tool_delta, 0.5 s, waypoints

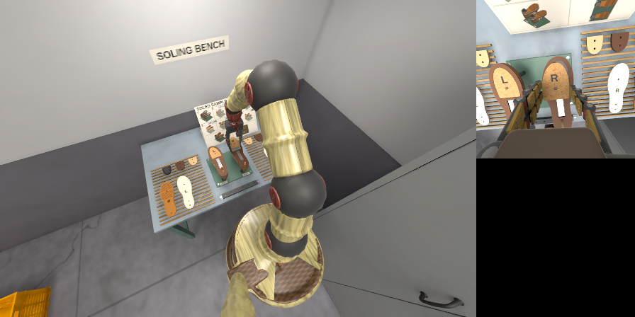R -21 774 596, 0 100 0, 94 1 34, 58. Base. Camera 957, 0 85 53, 100 0 0

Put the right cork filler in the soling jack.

R501504514499500499495 B500500500
